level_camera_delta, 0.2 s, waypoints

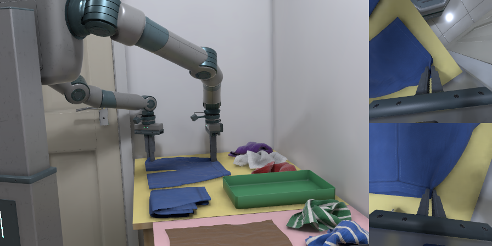R 108 491 1854, -1 100 0, -10 0 100, 8. L -180 492 1909, 0 100 0, -91 0 41, 6. Base. Camera 1267, -1 17 99, 100 5 0

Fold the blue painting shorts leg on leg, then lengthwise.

R502503495500500500499 L501503498500500500501 B500500500
